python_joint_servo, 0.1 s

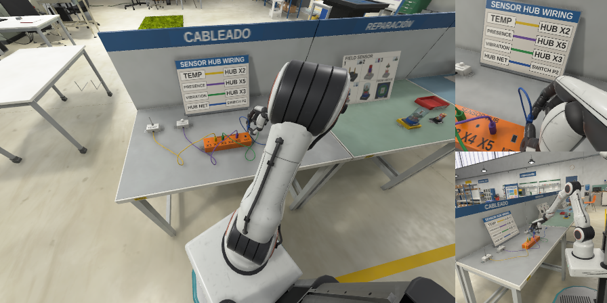R joints 59 16 115 -102 -55 123, 485 -340 57, 21 40 -89, 91 -41 4, 1, tips 25 51 154, 26 82 157, 9 64 89, -14 61 79, -31 60 72. Torso joints 447. Base. Camera 5 112 659, 53 -35 -77, -55 -84 0
arm.servo_j([1.033, 0.279, 2.005, -1.775, -0.952, 2.141])
arm.gripper.move(0.001)
arm.move_thumb(0.025, 0.051, 0.154)
arm.move_index(0.026, 0.082, 0.157)
arm.move_middle(0.009, 0.064, 0.089)
arm.move_ring(-0.014, 0.061, 0.079)
arm.move_little(-0.031, 0.060, 0.072)
torso.move(0.447)
base.move(0.000, 0.000, 0.000)

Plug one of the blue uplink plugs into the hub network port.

arm.servo_j([1.032, 0.277, 2.009, -1.772, -0.947, 2.135])
arm.gripper.move(0.000)
arm.move_thumb(0.026, 0.056, 0.152)
arm.move_index(0.027, 0.078, 0.155)
arm.move_ring(-0.014, 0.062, 0.079)
arm.move_little(-0.030, 0.059, 0.072)
